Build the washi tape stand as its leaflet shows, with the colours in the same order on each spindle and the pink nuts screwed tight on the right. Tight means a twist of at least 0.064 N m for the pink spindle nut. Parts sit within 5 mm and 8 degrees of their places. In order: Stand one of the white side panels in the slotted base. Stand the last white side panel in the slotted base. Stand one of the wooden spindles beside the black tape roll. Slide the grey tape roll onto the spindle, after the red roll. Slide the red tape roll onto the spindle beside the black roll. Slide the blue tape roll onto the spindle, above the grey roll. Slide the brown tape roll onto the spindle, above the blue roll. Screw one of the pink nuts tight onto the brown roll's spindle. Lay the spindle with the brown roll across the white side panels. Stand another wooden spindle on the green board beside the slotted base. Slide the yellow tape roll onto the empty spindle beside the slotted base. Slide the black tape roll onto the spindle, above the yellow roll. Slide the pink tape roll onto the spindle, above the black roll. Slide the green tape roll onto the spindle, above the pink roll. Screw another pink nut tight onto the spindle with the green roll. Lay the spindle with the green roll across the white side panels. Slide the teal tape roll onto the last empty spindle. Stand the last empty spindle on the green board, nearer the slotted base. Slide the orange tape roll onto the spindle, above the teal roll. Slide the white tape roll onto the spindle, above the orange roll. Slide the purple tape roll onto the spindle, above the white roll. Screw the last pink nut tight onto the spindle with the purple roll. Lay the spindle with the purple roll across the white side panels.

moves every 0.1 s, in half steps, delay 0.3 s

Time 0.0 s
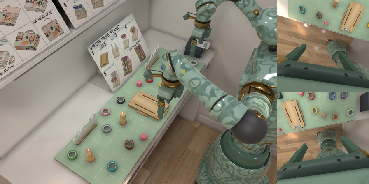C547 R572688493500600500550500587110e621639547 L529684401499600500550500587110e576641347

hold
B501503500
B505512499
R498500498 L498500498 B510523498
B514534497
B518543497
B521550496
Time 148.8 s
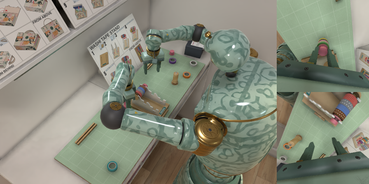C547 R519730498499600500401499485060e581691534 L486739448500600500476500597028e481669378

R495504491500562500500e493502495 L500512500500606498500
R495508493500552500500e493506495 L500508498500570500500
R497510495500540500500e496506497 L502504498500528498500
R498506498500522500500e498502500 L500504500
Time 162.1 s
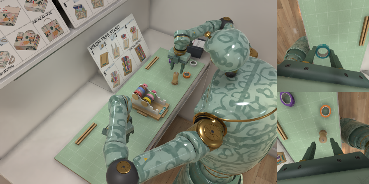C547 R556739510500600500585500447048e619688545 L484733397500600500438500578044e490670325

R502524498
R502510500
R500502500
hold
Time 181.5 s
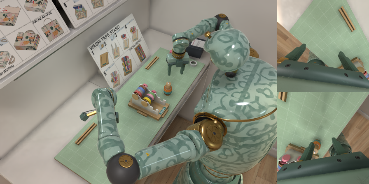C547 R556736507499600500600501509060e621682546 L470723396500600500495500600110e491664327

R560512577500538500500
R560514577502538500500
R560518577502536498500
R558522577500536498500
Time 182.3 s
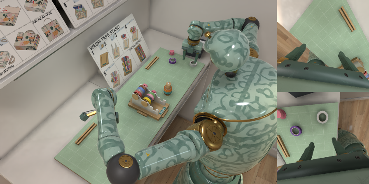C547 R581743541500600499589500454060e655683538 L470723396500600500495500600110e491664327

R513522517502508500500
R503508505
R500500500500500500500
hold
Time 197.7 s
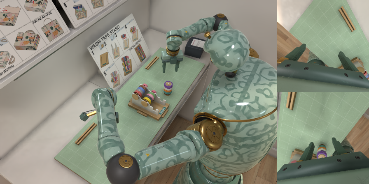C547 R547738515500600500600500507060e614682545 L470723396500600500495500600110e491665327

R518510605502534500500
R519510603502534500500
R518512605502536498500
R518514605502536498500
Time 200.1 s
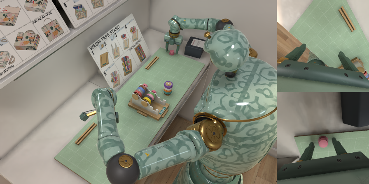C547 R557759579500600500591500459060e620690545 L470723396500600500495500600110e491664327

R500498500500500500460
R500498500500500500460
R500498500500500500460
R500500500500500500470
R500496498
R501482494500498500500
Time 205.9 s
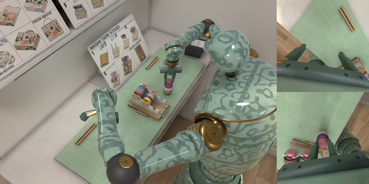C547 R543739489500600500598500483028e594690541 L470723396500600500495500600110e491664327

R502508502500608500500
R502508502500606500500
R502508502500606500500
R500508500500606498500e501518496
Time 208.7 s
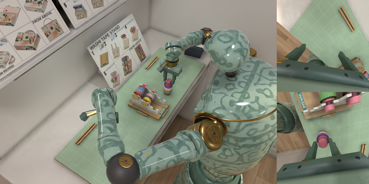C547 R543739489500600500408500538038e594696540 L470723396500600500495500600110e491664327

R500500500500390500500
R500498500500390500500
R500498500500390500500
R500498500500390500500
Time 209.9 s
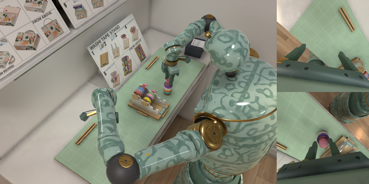C547 R543739489500600500552500415038e594678541 L470723396500600500495500600110e491664327

R502500498500392500500
R502500500500390500500
R500498500500390500500
R500498498500390500500
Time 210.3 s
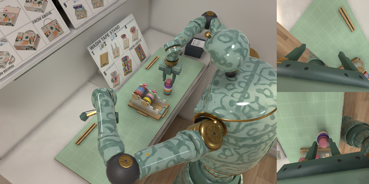C547 R543739489500600500598500481038e594674540 L470723396500600500495500600110e491664327

R500498498500390500500
R502500500500390500500
R502500500500398500500
R502498498500436500500
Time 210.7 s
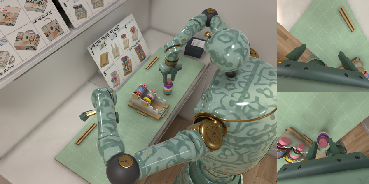C547 R543739489500600500580500560038e593669540 L470723396500600500495500600110e491664327

hold
hold
R500500500
R500500500500500500462
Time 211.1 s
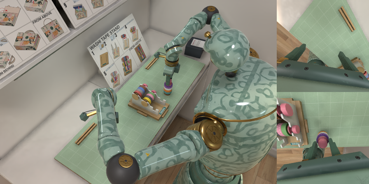C547 R543739489500600500531500595038e593667539 L470723396500600500495500600110e491664327

hold
hold
hold
hold
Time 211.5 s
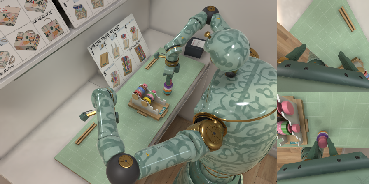C547 R543739489500600500531500595028e593667539 L470723396500600500495500600110e491664327

R500502500
R500506500500508500500
R502506500500548500500
R502506500500588500500
R502506500500606500500
R502506500500612500500
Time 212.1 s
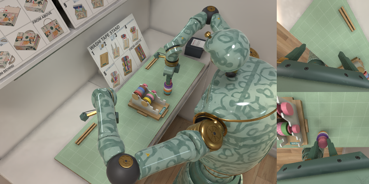C547 R543739489500600501545499589028e593667539 L470723396500600500495500600110e491664327

R502506500500612500500
R500508500500612500500
R500508500500612500500
R502508500500610502500
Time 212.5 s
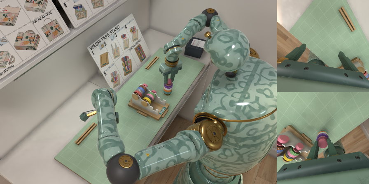C547 R543739489500600501596499528028e593672540 L470723396500600500495500600110e491664327

R502508500500610502500
R502508500500612500500
R500508500500612500500
R500508500500612500500
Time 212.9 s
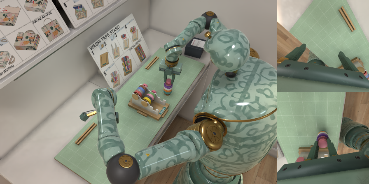C547 R543739489500600500585500448028e594677541 L470723396500600500495500600110e491664327

R500508500500612500500
R502508502500612500500
R502508502500610500500
R500508500502610500500
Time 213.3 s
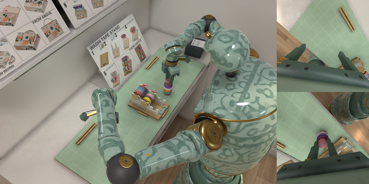C547 R543739489500600500518500402028e594682541 L470723396500600500495500600110e491664327

R500508500502612500500
R502508502500612500500
R502508502500612500500
R500508502500612498500
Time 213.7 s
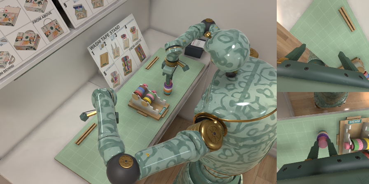C547 R543739489500600500439500421028e594688541 L470723395500600500495500600110e491664327

R500508500500612498500
R502508500502612498500
R502506502500612500500
R502504502500604500500
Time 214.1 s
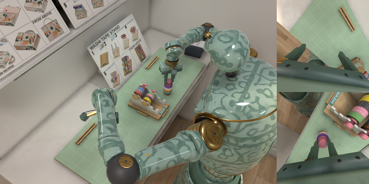C547 R543739489500600499400500492028e594694540 L470723396500600500495500600110e491664327

R502504500500566498500
hold
hold
hold
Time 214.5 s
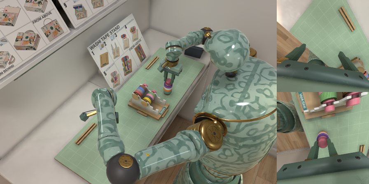C547 R543739489499600500418499558028e594699539 L470723396500600500495500600110e491664327

hold
R502502500500500500510
hold
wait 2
R502498500500476498500
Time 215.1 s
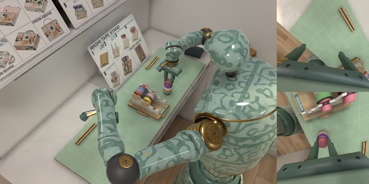C547 R543739489499600500419499559038e594699539 L470723396500600500495500600110e491664327

R502496500500432498500
R502496500500400500500
R502498500500390500500
R502498502498392500500
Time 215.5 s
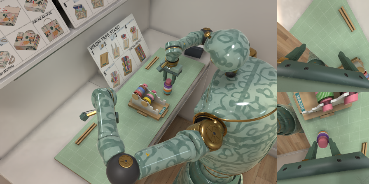C547 R543739489500600500412500547038e594697539 L470723396500600500495500600110e491664327

R500498502498392500500
R500500500500390502500
R502500500500390502500
R502498500500390500500
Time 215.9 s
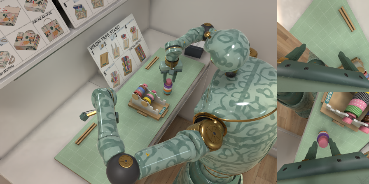C547 R543739490501600500406500467038e595690541 L470723396500600500495500600110e491664327

R500498502500392500500
R498498502500390500500
R500500500500390500500
R500500498500390500500
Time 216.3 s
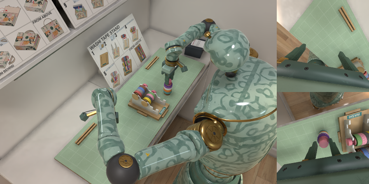C547 R543739490500600500462500408038e595684541 L470723396500600500495500600110e491664327

R500498500500392500500
R500498500498392500500
R500498498498390500500
R498498498500390500500
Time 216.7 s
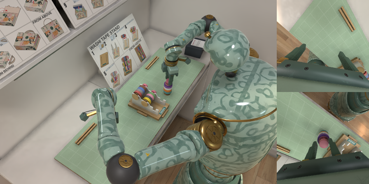C547 R543739490500600500543500410038e594679541 L470723396500600500495500600110e491664327

R498498500500390502500
R500500500500390500500
R502500500500390500500
R500498498500392500500
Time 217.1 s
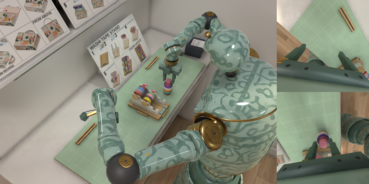C547 R543739490500600500596500472038e594674541 L470723396500600500495500600110e491664327

R500498498500392500500
R502500498500390500500
R502498498500388500500
R502498498500414500500
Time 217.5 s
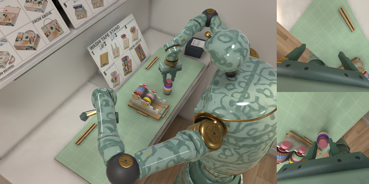C547 R543739490500600500586500552038e593670540 L470723396500600500495500600110e491664327

R500498498500460500500
hold
R500500500500500500500
hold
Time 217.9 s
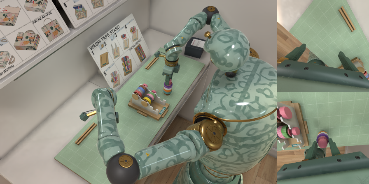C547 R543739490500600500532500595038e593667539 L470723396500600500495500600110e491664327

hold
R502498500500500500462
hold
hold
hold
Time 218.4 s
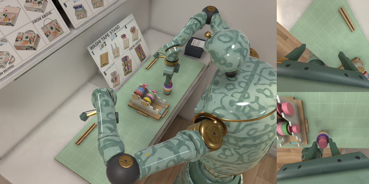C547 R543739490500600500531500595036e593667539 L470723396500600500495500600110e491664327

R500502498
R500506498
R500508500500526500500
R502508500498570500500
R502508502498600500500
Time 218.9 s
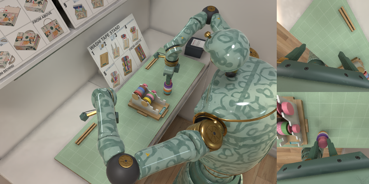C547 R543739489500600501531499595028e593667539 L470723396500600500495500600110e491664327

R502508502500610500500
R502508500500610500500
R502508500500610500500
R504508501500612500500
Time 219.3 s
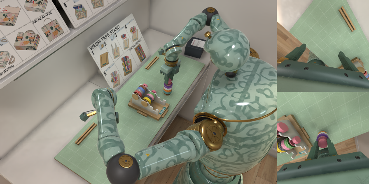C547 R543739490501600500583499556028e593670540 L470723396500600500495500600110e491664327

R504508501500612500500
R504508501500612500500
R504508501500612500500
R502508500500612500500
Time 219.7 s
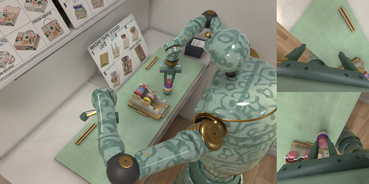C547 R543739490500600500597500476028e594675541 L470723396500600500495500600110e491664327

R502508500500612500500
R502508500500612498500
R502508500500612498500
R502508498502612498500
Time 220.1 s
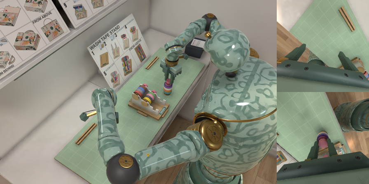C547 R543739489500600499548500412028e595680541 L470723396500600500495500600110e491664327

R502508498502610500500
R502508500500610500500
R502508500500612498500
R502508500500612498500
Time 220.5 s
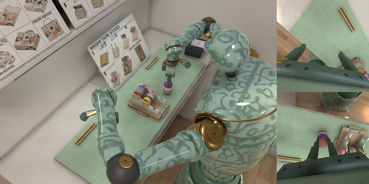C547 R543739489499600500466500406028e595686541 L470723396500600500495500600110e491664327

R502508500500612498500
R502508500500612498500
R502508500500610498500
R502508500500612498500
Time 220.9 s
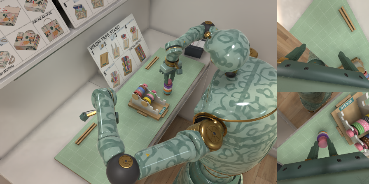C547 R543739489499600500407499462028e595692541 L470723395500600500495500600110e491664327

R502506500500612498500
R502504500500586498500
R502504500500542498500
hold
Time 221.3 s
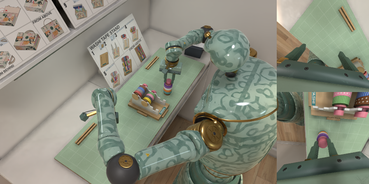C547 R543739489499600500410499543028e594698539 L470723396500600500495500600110e491664327

hold
hold
hold
R502504500500500500510
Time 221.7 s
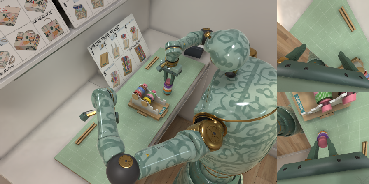C547 R543739489499600500419499559028e594699539 L470723396500600500495500600110e491664327

hold
hold
hold
R502498498500480500500
R502498500500436500500
